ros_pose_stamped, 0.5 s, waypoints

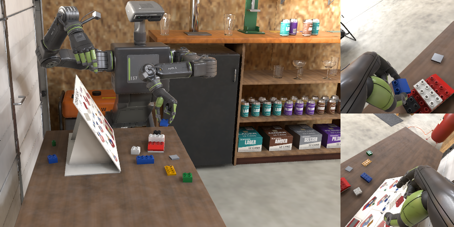R 552 -287 1071, -4 24 -97, 99 14 0, 37, tips 15 11 124, 15 83 125, 7 43 74, -10 40 66, -21 39 60. L 535 2 839, 30 -17 -94, -50 -87 0, 16, tips 14 -24 124, 15 -65 125, 7 -45 63, -10 -43 56, -22 -42 51. Base. Camera 2079 -419 1382, -92 26 -31, 27 96 2
right_pose: {position: {x: 0.5517, y: -0.2872, z: 1.0714}, orientation: {x: -0.650, y: -0.750, z: -0.080, w: 0.094}}
right_gripper: {position: 0.0373}
right_thumb: {thumb_x: 0.0153, thumb_y: 0.0108, thumb_z: 0.1239}
right_index: {index_x: 0.0150, index_y: 0.0829, index_z: 0.1252}
right_middle: {middle_x: 0.0067, middle_y: 0.0434, middle_z: 0.0737}
right_ring: {ring_x: -0.0098, ring_y: 0.0402, ring_z: 0.0660}
right_little: {little_x: -0.0215, little_y: 0.0387, little_z: 0.0598}
left_pose: {position: {x: 0.5349, y: 0.0017, z: 0.8385}, orientation: {x: 0.951, y: -0.255, z: 0.167, w: 0.043}}
left_gripper: {position: 0.0160}
left_thumb: {thumb_x: 0.0145, thumb_y: -0.0239, thumb_z: 0.1240}
left_index: {index_x: 0.0149, index_y: -0.0652, index_z: 0.1251}
left_middle: {middle_x: 0.0066, middle_y: -0.0445, middle_z: 0.0629}
left_ring: {ring_x: -0.0104, ring_y: -0.0429, ring_z: 0.0556}
left_little: {little_x: -0.0221, little_y: -0.0415, little_z: 0.0509}
base: {forward: 0.0000, left: 0.0000, turn_left: 0.000}

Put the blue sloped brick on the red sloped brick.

right_pose: {position: {x: 0.5618, y: -0.3821, z: 1.0453}, orientation: {x: -0.701, y: -0.702, z: -0.087, w: 0.091}}
right_gripper: {position: 0.0377}
right_thumb: {thumb_x: 0.0148, thumb_y: 0.0107, thumb_z: 0.1239}
right_index: {index_x: 0.0151, index_y: 0.0836, index_z: 0.1251}
right_middle: {middle_x: 0.0067, middle_y: 0.0434, middle_z: 0.0738}
right_ring: {ring_x: -0.0099, ring_y: 0.0402, ring_z: 0.0659}
right_little: {little_x: -0.0210, little_y: 0.0387, little_z: 0.0592}
left_pose: {position: {x: 0.6020, y: -0.0485, z: 0.8211}, orientation: {x: 0.974, y: -0.146, z: 0.171, w: 0.025}}
left_gripper: {position: 0.0005}
left_thumb: {thumb_x: 0.0153, thumb_y: -0.0379, thumb_z: 0.1210}
left_index: {index_x: 0.0173, index_y: -0.0517, index_z: 0.1211}
left_middle: {middle_x: 0.0066, middle_y: -0.0446, middle_z: 0.0628}
left_ring: {ring_x: -0.0106, ring_y: -0.0431, ring_z: 0.0553}
left_little: {little_x: -0.0217, little_y: -0.0415, little_z: 0.0509}
base: {forward: 0.0000, left: 0.0001, turn_left: 0.000}
